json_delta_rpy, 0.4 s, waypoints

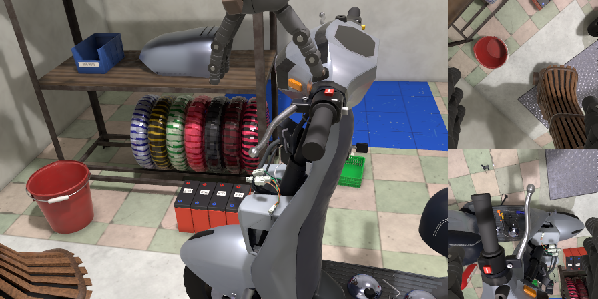R 508 -707 1124, 5 -6 -100, -63 78 -8, 126, tips 0 -76 145, 23 74 147, 0 74 147, -23 74 146. L 434 373 1163, 0 0 -100, 0 -100 0, 126, tips 0 76 145, 23 -74 147, 0 -74 147, -23 -74 147. Camera 153 -1190 1363, 42 74 -53, 84 -53 -8

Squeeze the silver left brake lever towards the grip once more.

{"right": {"position": {"x": -0.6, "y": -1.5, "z": -0.4}, "rotation": {"roll": 0.1, "pitch": 0.1, "yaw": -0.1}, "thumb": {"thumb_x": 0.0, "thumb_y": 0.4, "thumb_z": -0.3}, "index": {"index_x": 0.0, "index_y": -0.3, "index_z": -0.1}, "middle": {"middle_x": 0.0, "middle_y": -0.1, "middle_z": 0.1}, "ring": {"ring_x": 0.0, "ring_y": -0.1, "ring_z": 0.1}}, "left": {"position": {"x": 2.1, "y": -0.5, "z": -0.9}, "rotation": {"roll": 0.0, "pitch": 0.0, "yaw": -0.1}}}
